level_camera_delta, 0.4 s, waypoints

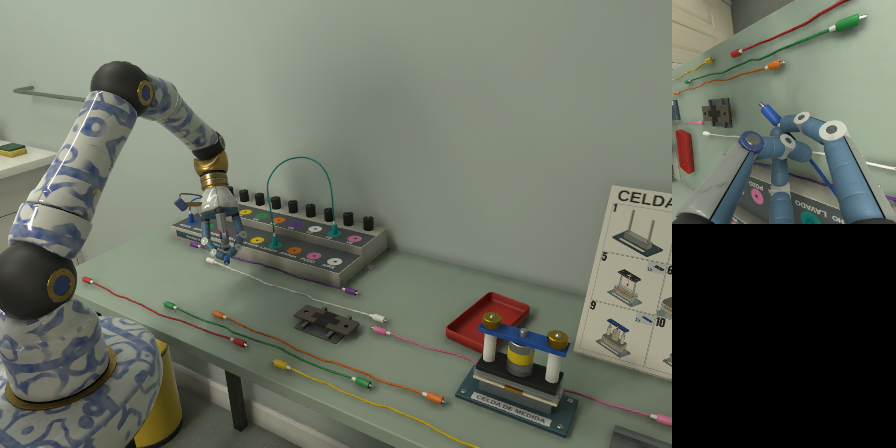R -260 540 1053, 17 81 -56, -21 58 79, 9, tips 0 22 120, 9 -1 142, -6 -4 140. Base. Camera 626, -2 41 91, 100 5 0

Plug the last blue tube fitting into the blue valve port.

R492416549540495514501t500500500i485498491m515500491 B500500500
